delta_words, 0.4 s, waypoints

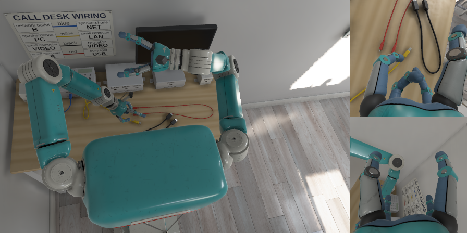R -58 566 467, -100 7 6, 6 4 100, 126, tips 0 -73 123, 72 0 123, 0 72 123, -72 0 123. L -62 1097 538, 54 84 5, 81 -50 -30, 63, tips 0 93 111, 22 0 123, 0 17 79, -21 0 123. Base. Camera 1196, 13 89 44, 99 -15 0

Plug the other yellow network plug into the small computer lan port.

R right 0 tipaway 0 L right 9 down 31 away 2 tipleft 1 close 1t500500500i501500499m500500500r500500500 B500500500
